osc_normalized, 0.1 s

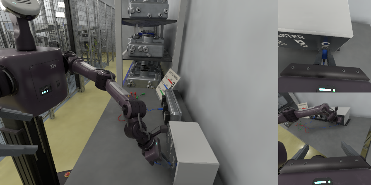R 333 -303 1173, 46 69 -56, 73 -65 -21, 110. L 706 -84 924, 63 11 -77, 17 -99 0, 15. Base. Camera 677 -549 1433, -19 90 -40, 97 22 3

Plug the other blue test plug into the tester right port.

[0.000, 0.000, 0.000, 0.000, 0.000, 0.000, -1.00, 0.014, 0.003, 0.000, 0.000, 0.000, 0.000, 1.00, 0.000, 0.000, 0.000]
